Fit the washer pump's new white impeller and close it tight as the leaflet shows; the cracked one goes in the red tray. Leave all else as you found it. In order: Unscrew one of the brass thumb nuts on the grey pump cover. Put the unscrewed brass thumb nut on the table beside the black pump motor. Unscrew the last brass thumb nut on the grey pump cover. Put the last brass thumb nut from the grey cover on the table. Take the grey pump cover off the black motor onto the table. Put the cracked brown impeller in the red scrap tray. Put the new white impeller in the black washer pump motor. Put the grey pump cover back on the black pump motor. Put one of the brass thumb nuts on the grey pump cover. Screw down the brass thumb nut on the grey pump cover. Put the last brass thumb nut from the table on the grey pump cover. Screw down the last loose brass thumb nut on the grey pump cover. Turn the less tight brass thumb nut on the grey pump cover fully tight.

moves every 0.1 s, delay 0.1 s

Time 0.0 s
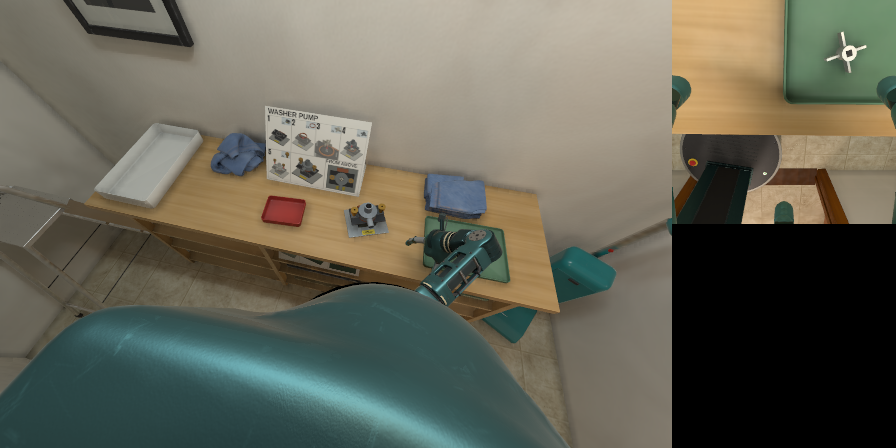C560 R580692327507599508575500434148t500416653i573542653m427542653e538636269

hold
R500498500
R500493500e500493500
R500489500e500488500
R500490500e500489500
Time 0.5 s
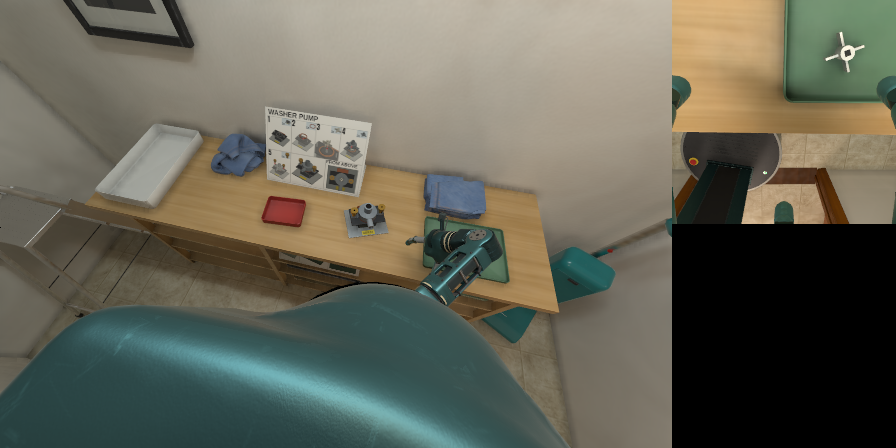C560 R580692327507599508575500434148t500416653i573542653m427542653e538637269

hold
hold
hold
hold
R491500507502499499500t500504500i496498500m504498500
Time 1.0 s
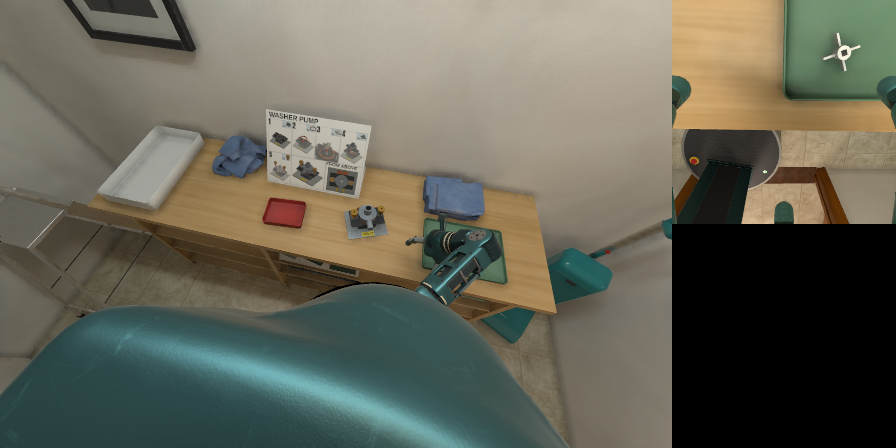C560 R580692327507599508575500434148t500416653i573542653m427542653e538636269

R480500514504498498500t500510500i492495500m508495500
R468499520507497497500t500512500i490494500m510494500
R460497523509496497500t500510500i491495500m509495500
R454496523510495497500t500507500i491495500m509495500
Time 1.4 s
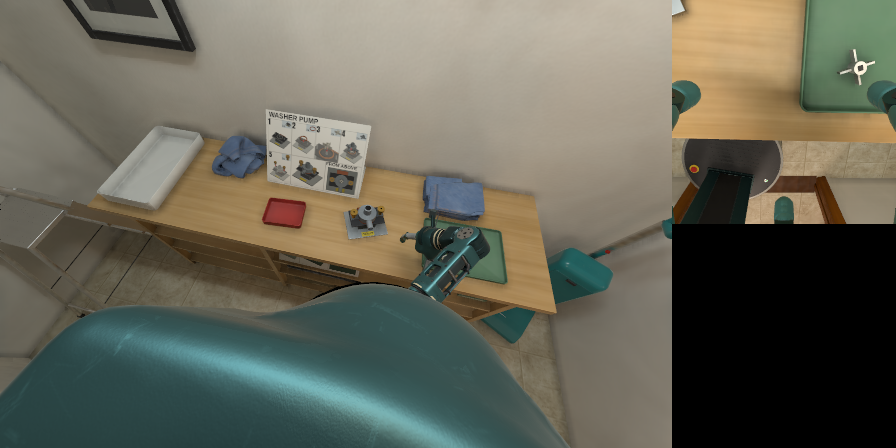C560 R572692333509599514577502436134t500425653i565538653m435538653e532639268

R450494522510495498500t500505500i491495500m509495500
R448491518511495499500t500505500i491495500m509495500
R448489515512495499500t500506500i491495500m509495500
R447487510512494500500t500507500i490494500m510494500
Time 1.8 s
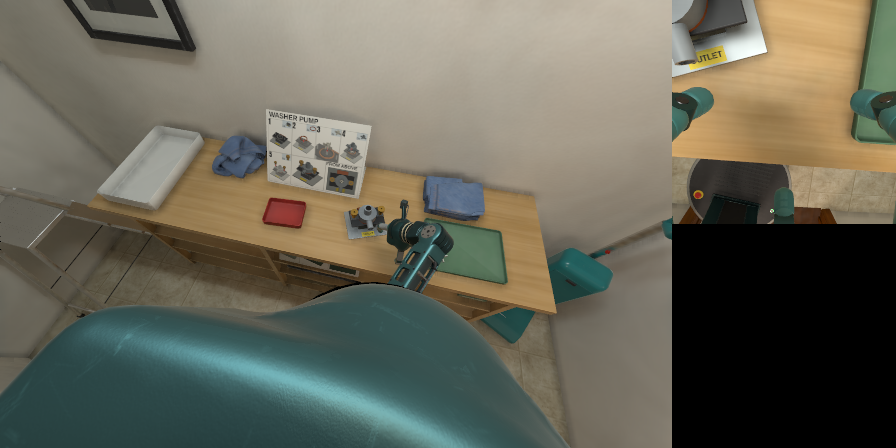C560 R551689342511595529581508442112t500433653i554531653m446531653e521643263

R446485506511494501500t500508500i490494500m510494500
R447483502511494502500t500508500i490494500m510494500
R448482499511494503500t500508500i490494500m510494500
R449480496511494503500t500508500i490494500m510494500
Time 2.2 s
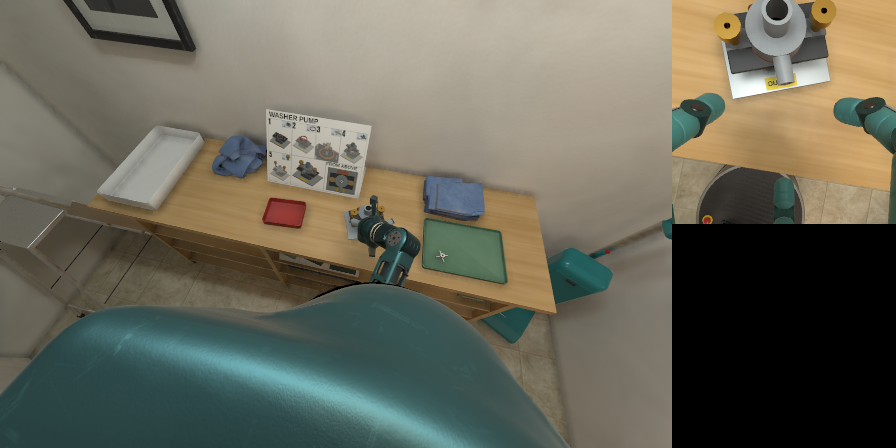C560 R531683346509590543585515450091t500441653i544526653m456526653e511646253

R451478492511495504500t500508500i489494500m511494500
R455477489510495505500t500511500i489494500m511494500
R460479488508495504500t500512500i495497500m505497500
R468482489507495504500t500512500i495497500m505497500
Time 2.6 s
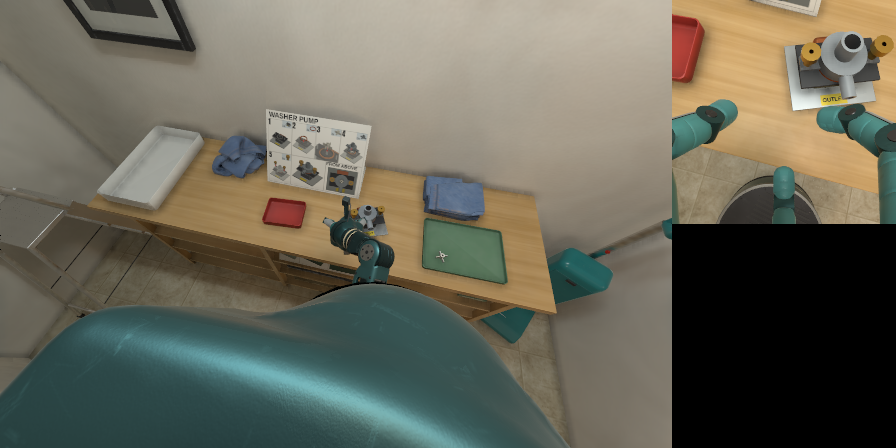C560 R507673343500581558588528461062t500453653i531518653m469518653e506646241

R477486491505497503500t500512500
R489493495503498502500t500509497i486492495m514492495
R496498499t500502500i499500500m501500500
Rt500502500i502501500m498501500
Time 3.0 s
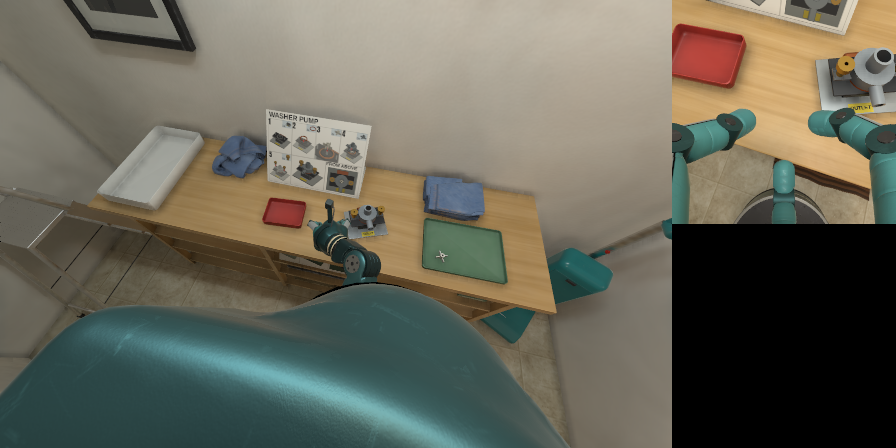C560 R497667340494577564589534468042t500468652i524514652m476514652e505646235

hold
B501500499
B508500489
B521499472
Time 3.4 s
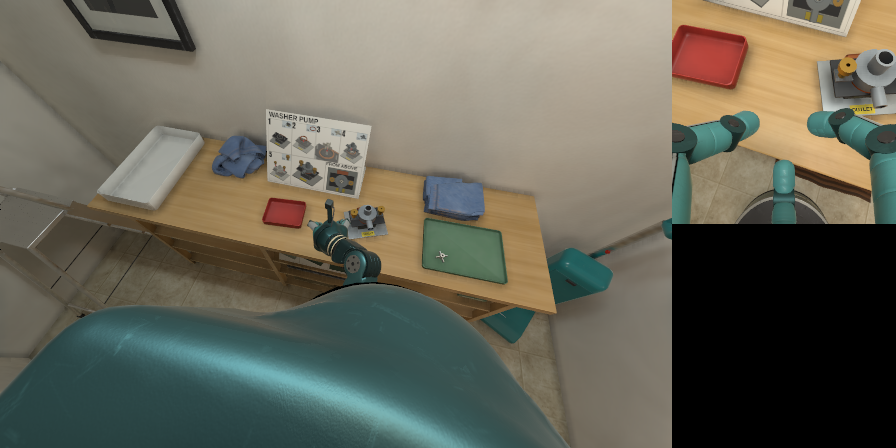C560 R497667340493576564589534468043t500469652i526515652m474515652e505646235

R502501502 B533499454
B540498446
R504502505 B540498445
B534499454
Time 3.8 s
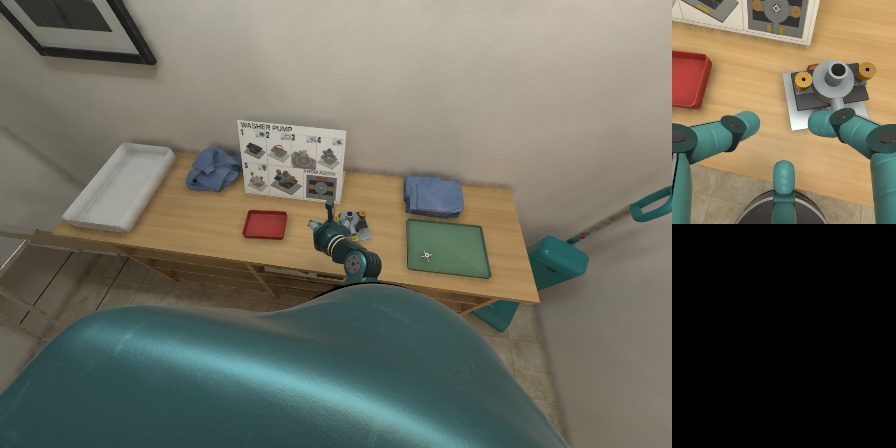C560 R497666340494576564589534468044t500470652i526515652m474515652e507646238

R500499497 B521499472
hold
R496497494
R496498496
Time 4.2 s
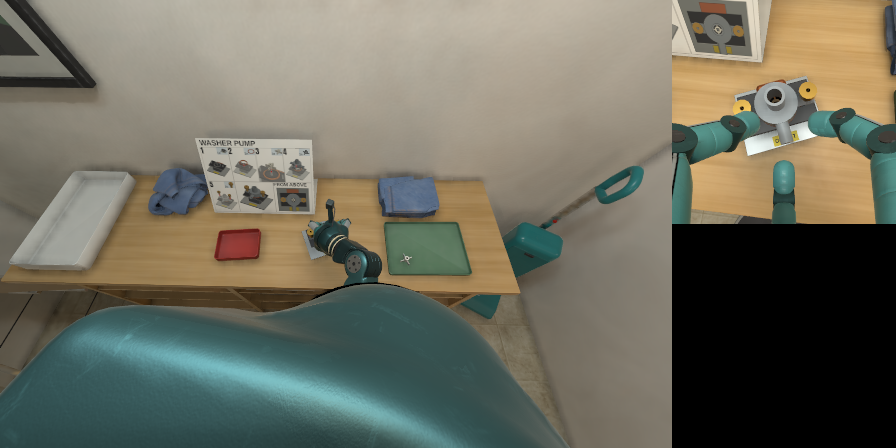C560 R496667339493577564588534468044t500470652i526515652m474515652e503646233

hold
hold
hold
hold
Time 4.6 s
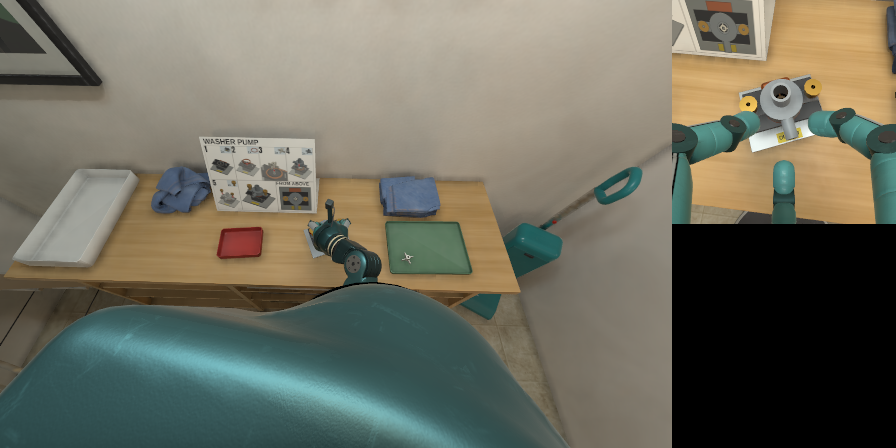C560 R497667340494576564589534468044t500470652i526515652m474515652e505646235

hold
hold
hold
R500494502498502501500
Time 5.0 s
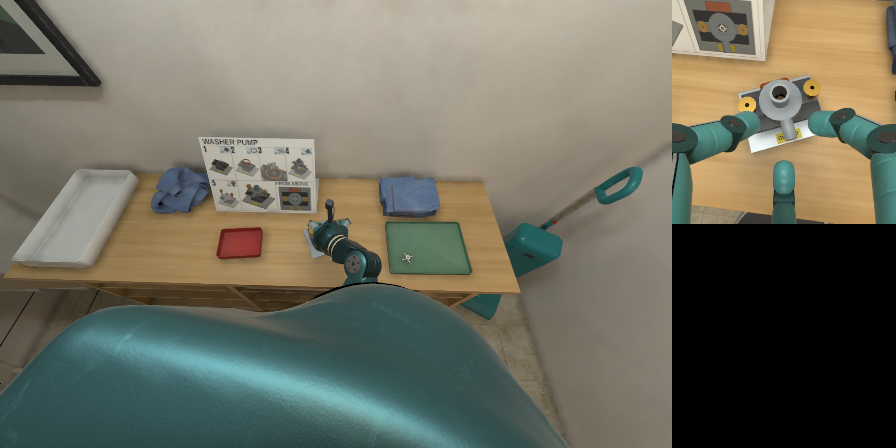C560 R497667340493576564589534468044t500470652i526515652m474515652e505646235

R500488502495504501500
R497491504492508502500
R494499506489511503500
R491506509487513503500
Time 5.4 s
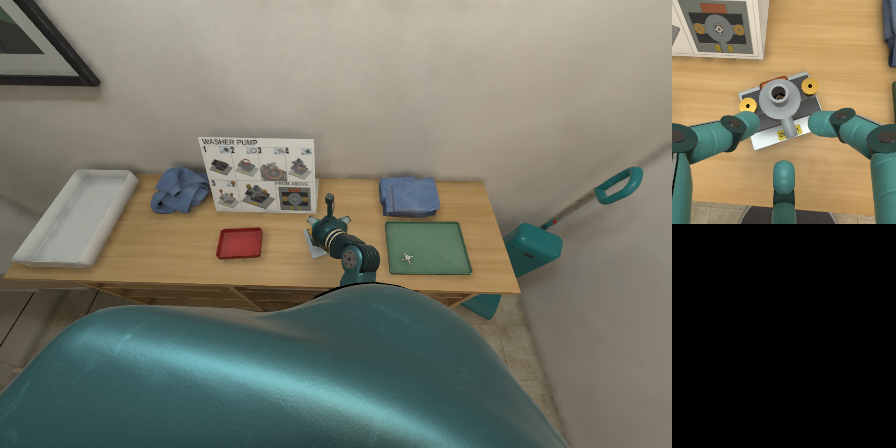C560 R496664340496581559586533461044t500470652i526515652m474515652e505646238

R488511511487513503500
R487515513487513503500
R487516514487513503500
R487516513487513504500
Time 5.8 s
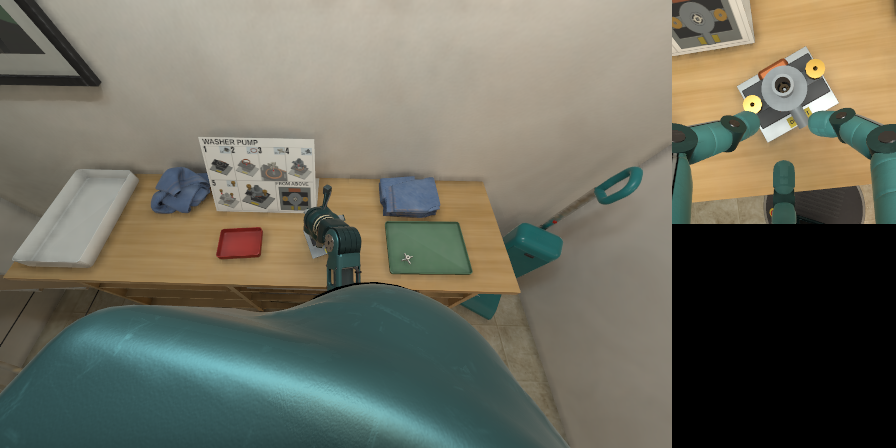C560 R492668345502590543575527439044t500470652i526515652m474515652e506646248

R488515511488512504500
R489514511488512503500
R489514511487513503500
R489514512487513504500
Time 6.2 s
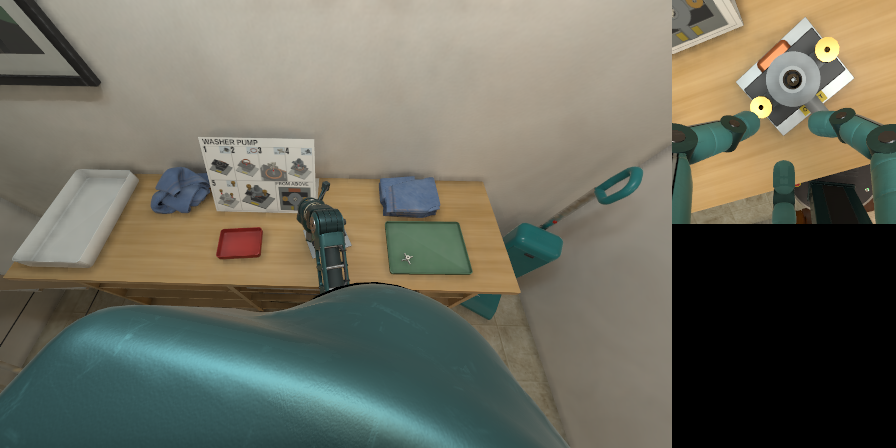C560 R487675349504597525561517422044t500470652i526515652m474515652e504645260

R489514512487513504500
R490513511488512503500
R491511509490510502500
R495506505495506501500
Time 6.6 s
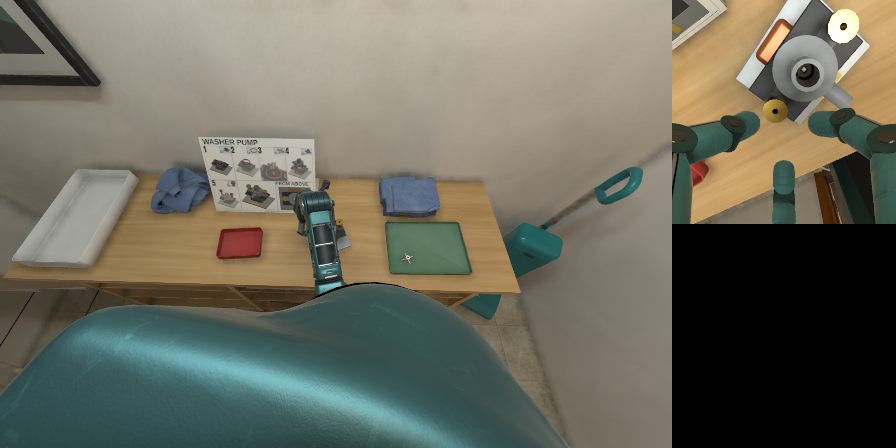C560 R483681353502600507546505411044t500470652i526515652m474515652e501641272

R498502501
hold
hold
R500507500500500501500t500503500i498499500m502499500
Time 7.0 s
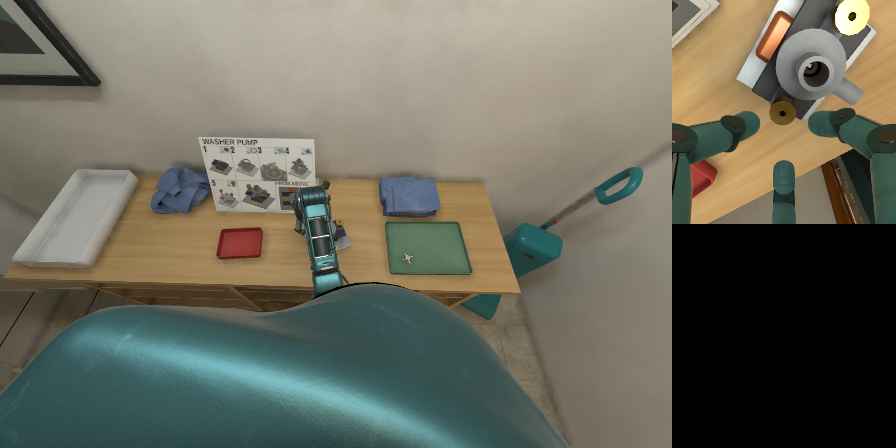C560 R481683355501600500539500408044t500470652i526515652m474515652e500640275

R500515501t500508500i493496500m507496500
R501518501t500512500i490494500m510494500
R501518501500499500500t500512500i490494500m510494500
R500517500t500506500i495497500m505497500
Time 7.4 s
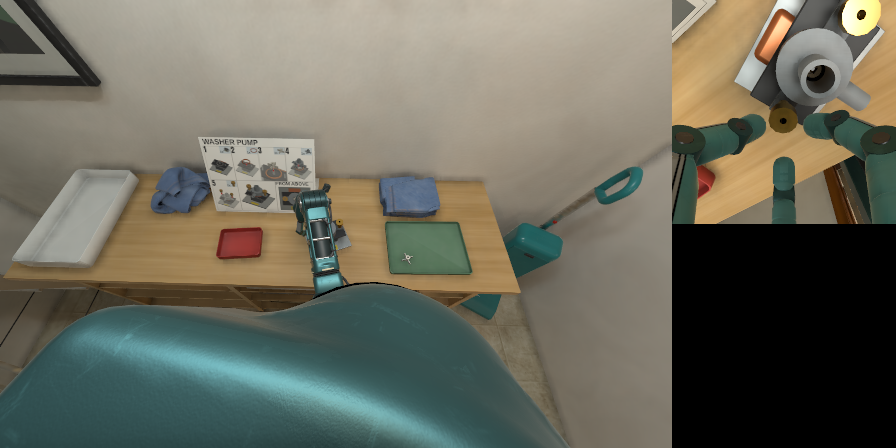C560 R481688355500600500539500408031t500477652i521512652m479512652e500640275

R500515499500496500500t500509496i488493494m512493494
R500509499500478500500t500502500i498499500m502499500
R500505499499458500500t500502499i496498498m503498498
R500505499499447500500t500514493i481489489m518490489
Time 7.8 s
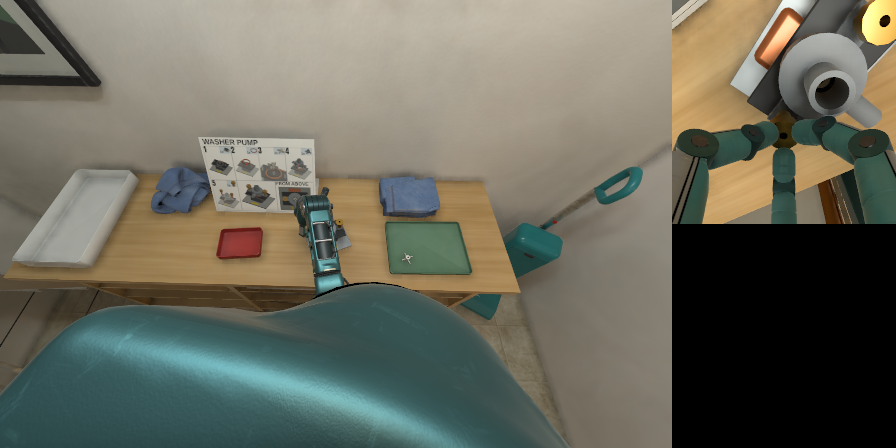C560 R481693356500600500551500414014t500486651i514508651m487508651e501640276

R500505499499444501500t500525484i468482474m532482474
R500506499499442501500t500530479i464479467m536479467
R500505499499442501500t500529480i464479468m535480468
R500505499499442500500i465480468m535480469
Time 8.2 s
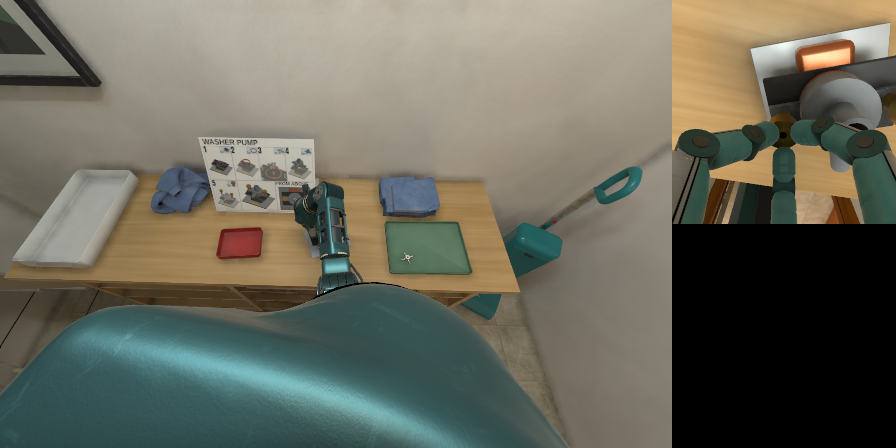C560 R481693356500600500594500466013t500486651i513508651m487507651e503636286

R499505499499445500500i465480469
R499499499498464501500
R499493499498488501500
R499492499499517500500
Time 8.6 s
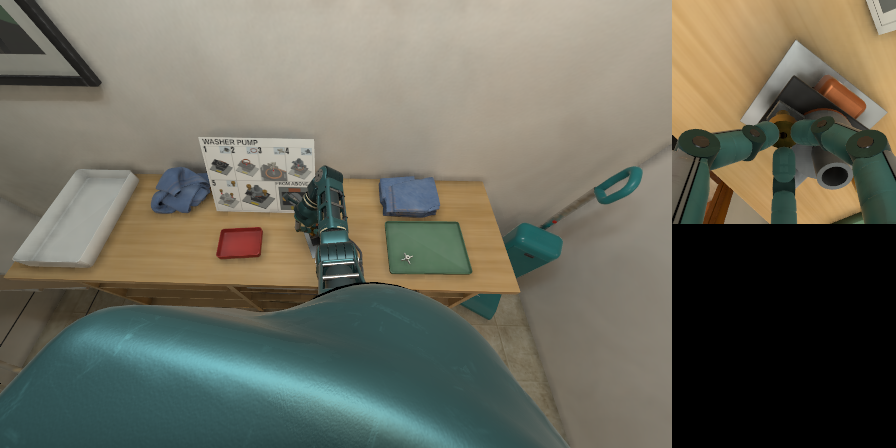C560 R481693356500600501590499543013t500486651i513508651m487507651e502627299

R499492499500542500500
R500492497500554500500t500528481m534480469
R500493497501556500500
R499494499501557500500t500527482i466480470m534481470
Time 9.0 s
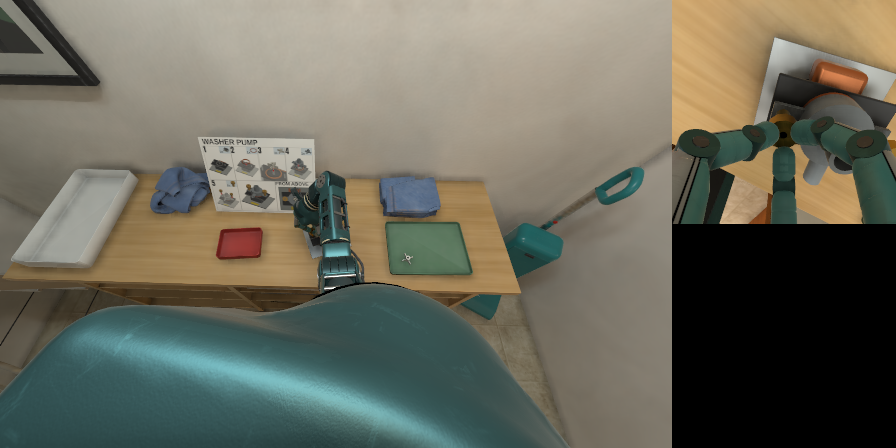C560 R481692355501600499600499499013t500486651i513508651m487507651e503633289

R499495501501557500500m533481471
R499495501501557500500t500526483i467481471m533481472
R499495501502555500500i467481472
R499500501502536500500m532481472
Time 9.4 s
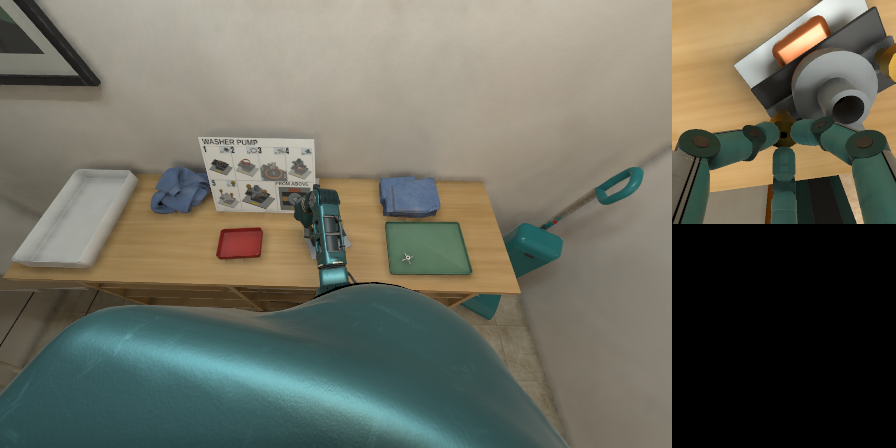C560 R481692354500600498566498425013t500487651i513508652m487507651e502639277

R500506501502512500500
R501506501501483499500
R502506501500459499500t500525484i468481473m532482473
R502506501500447500500
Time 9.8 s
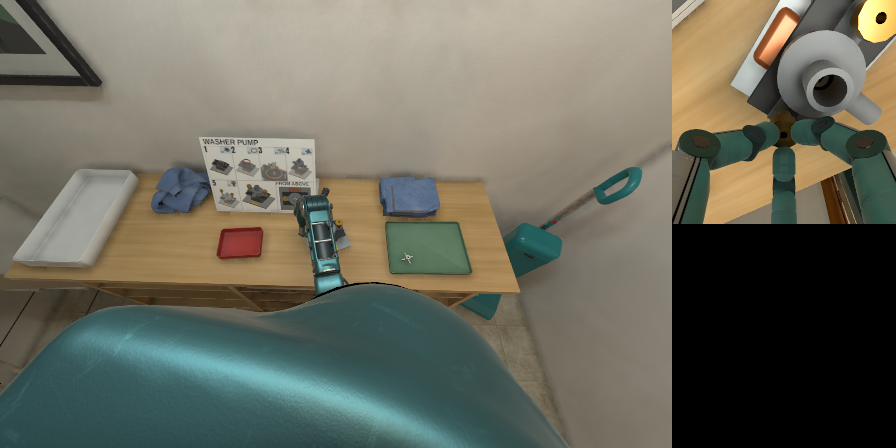C560 R481693356499600500543500410013t500487651i513508652m487507651e501640276

R502506501500443501500
R502506501500442500500
R502506501500441500500
R502506501499441501500
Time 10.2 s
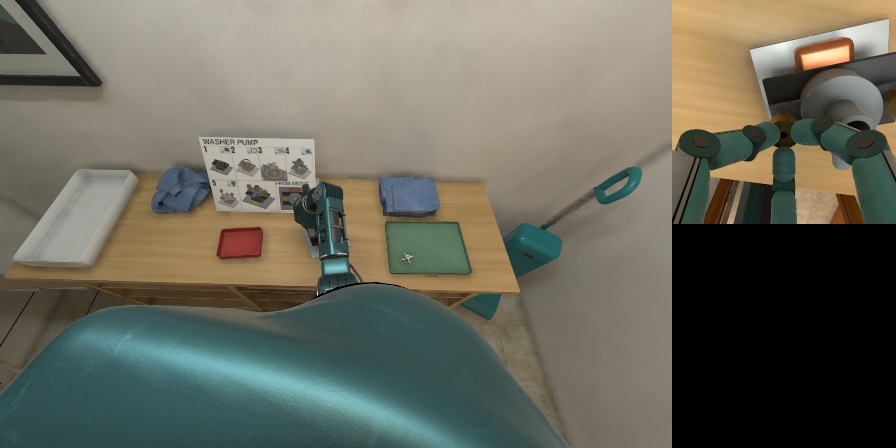C560 R480693356501600500596499473013t500487651i513508652m487508651e503636286

R502506501499443501500
R502500501499461501500
R502494501
R502492501499514500500
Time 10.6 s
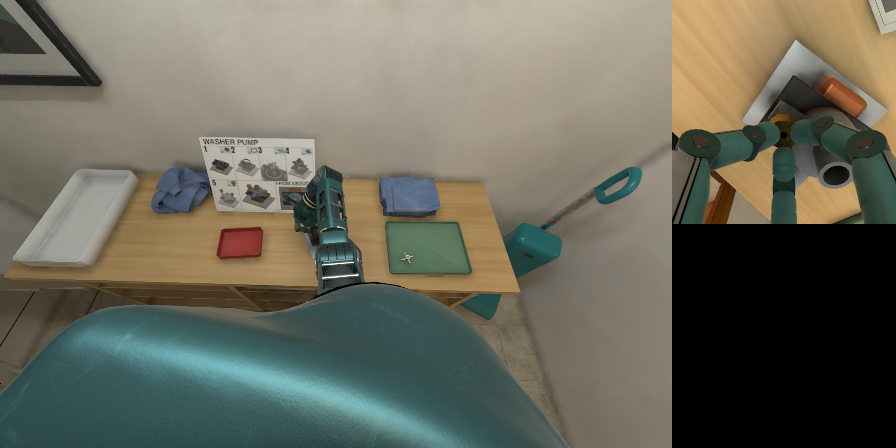C560 R481693356500600500589500545013t500487651i513508652m487508651e502627299

R502493500500540500500
R502495498500553500500
R501496498501557500500
R500496498501557500500i468482474m531482474
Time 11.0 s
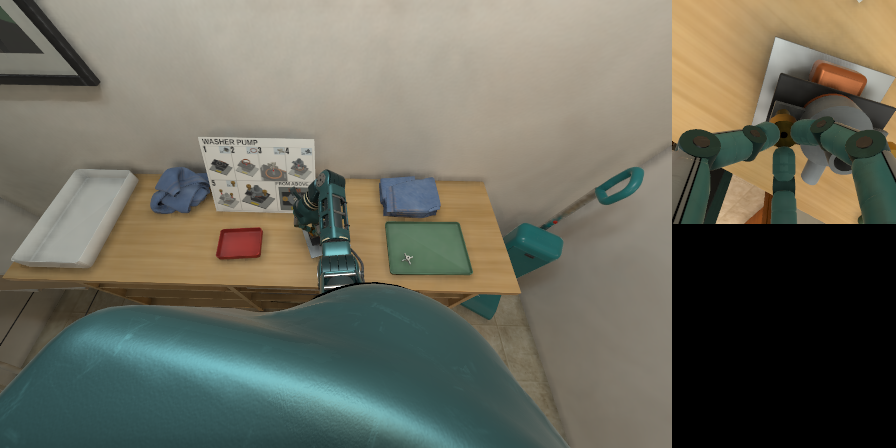C560 R481692355500600499600500501012t500487651i513508652m487507652e503633290

R500496499501557500500
R500496499501557500500t500524485i469482474m530482475
R499500498500555500500t500514491i478487482m522488483
R499507499500538500500t500490506i507504505m493504505
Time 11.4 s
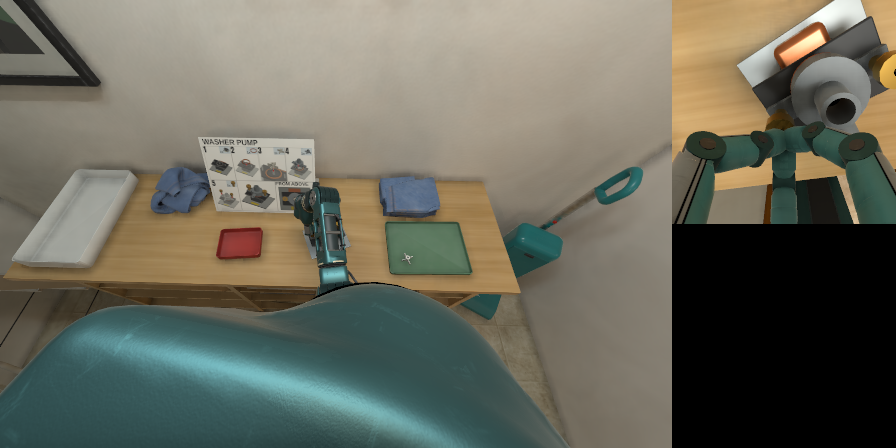C560 R481690355500600499568500426000t500495647i506503648m494503647e502639278

R499513500t500494504i502501502m498501502
R500512499500485499500t500504498i490494494m509495494
R501506499500461499500t500497502i502501502m498501502
R501505498499447500500t500502500i495497498m505497498
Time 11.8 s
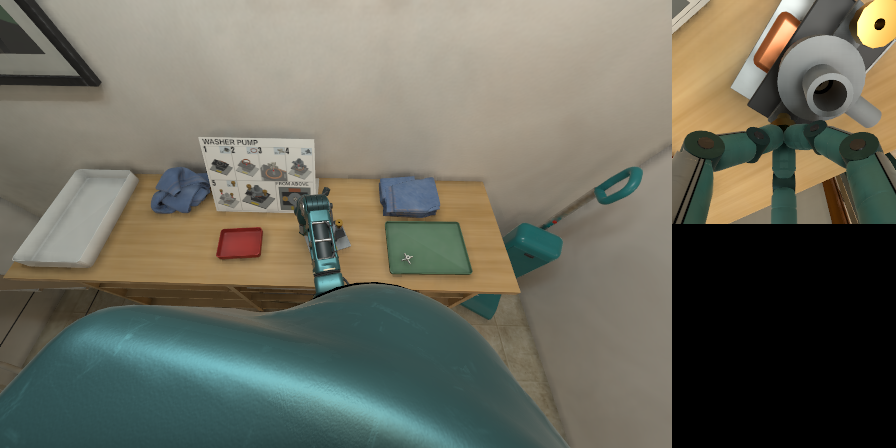C560 R481693356500600500548500412000t500491649i507504649m493504649e501640276

R500504497499443500500t500507497i489493493m511493493
R499505497499442501500t500509496i487493492m513492492
R500505497498442501500t500495503i505503503m495503503
R501505496498442500500t500493504
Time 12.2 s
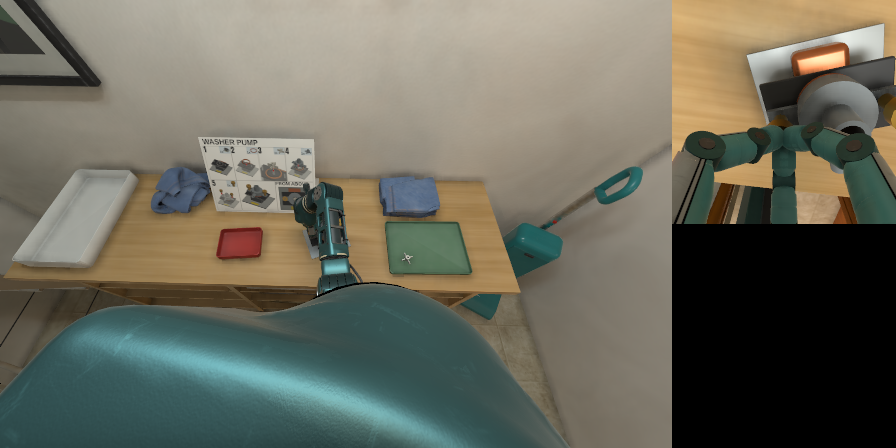C560 R481693356500600501596500472000t500492649i506503649m494504649e503636285

R502505495499443500500t500492505
R501506495498458501500t500492504
R501506495497481501500t500492504i504502502m496502502
Ri504503502m496502502
